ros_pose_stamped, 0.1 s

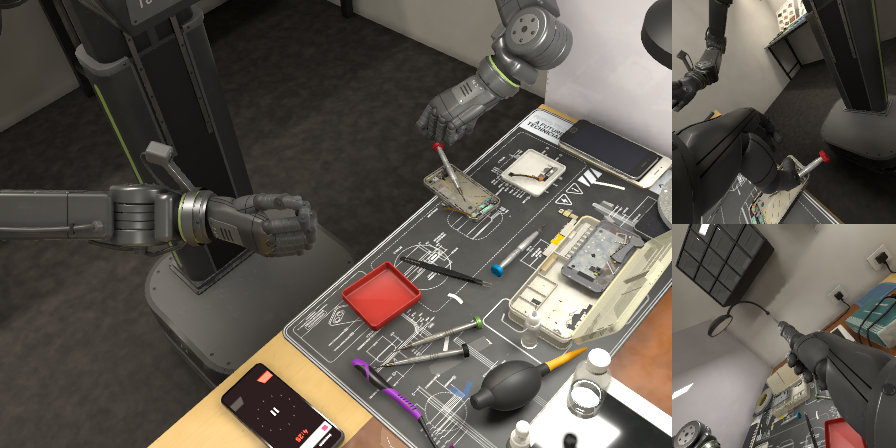R 506 -123 230, 25 97 0, 97 -25 0, 0, tips 54 81 67, 19 49 74, 4 50 78, -10 47 74, -25 43 64. L 443 178 65, -15 -8 -99, 47 87 -14, 12, tips 14 -22 90, 14 -57 91, 5 -36 62, -8 -34 55, -18 -33 50. Base. Camera 937 -415 763, -53 39 -75, 69 72 -11
right_pose: {position: {x: 0.5062, y: -0.1226, z: 0.2297}, orientation: {x: -0.560, y: -0.432, z: -0.561, w: 0.431}}
right_gripper: {position: 0.0000}
right_thumb: {thumb_x: 0.0536, thumb_y: 0.0807, thumb_z: 0.0670}
right_index: {index_x: 0.0187, index_y: 0.0490, index_z: 0.0742}
right_middle: {middle_x: 0.0040, middle_y: 0.0503, middle_z: 0.0781}
right_ring: {ring_x: -0.0100, ring_y: 0.0469, ring_z: 0.0738}
right_little: {little_x: -0.0246, little_y: 0.0431, little_z: 0.0639}
left_pose: {position: {x: 0.4429, y: 0.1778, z: 0.0652}, orientation: {x: -0.248, y: -0.965, z: 0.056, w: 0.062}}
left_gripper: {position: 0.0121}
left_thumb: {thumb_x: 0.0142, thumb_y: -0.0221, thumb_z: 0.0904}
left_index: {index_x: 0.0142, index_y: -0.0572, index_z: 0.0915}
left_middle: {middle_x: 0.0054, middle_y: -0.0364, middle_z: 0.0620}
left_ring: {ring_x: -0.0084, ring_y: -0.0336, ring_z: 0.0554}
left_little: {little_x: -0.0177, little_y: -0.0329, little_z: 0.0500}
base: {forward: 0.0000, left: 0.0000, turn_left: 0.000}

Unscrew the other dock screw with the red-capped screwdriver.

right_pose: {position: {x: 0.5061, y: -0.1226, z: 0.2299}, orientation: {x: -0.559, y: -0.432, z: -0.561, w: 0.431}}
right_thumb: {thumb_x: 0.0536, thumb_y: 0.0807, thumb_z: 0.0671}
right_index: {index_x: 0.0188, index_y: 0.0491, index_z: 0.0743}
right_middle: {middle_x: 0.0041, middle_y: 0.0503, middle_z: 0.0779}
right_ring: {ring_x: -0.0099, ring_y: 0.0465, ring_z: 0.0731}
right_little: {little_x: -0.0247, little_y: 0.0425, little_z: 0.0639}
left_pose: {position: {x: 0.4432, y: 0.1785, z: 0.0516}, orientation: {x: -0.248, y: -0.965, z: 0.055, w: 0.063}}
left_gripper: {position: 0.0119}
left_thumb: {thumb_x: 0.0141, thumb_y: -0.0223, thumb_z: 0.0904}
left_index: {index_x: 0.0142, index_y: -0.0578, index_z: 0.0916}
left_middle: {middle_x: 0.0054, middle_y: -0.0364, middle_z: 0.0621}
left_ring: {ring_x: -0.0084, ring_y: -0.0337, ring_z: 0.0555}
left_little: {little_x: -0.0173, little_y: -0.0329, little_z: 0.0500}
base: {forward: 0.0001, left: 0.0000, turn_left: 0.000}
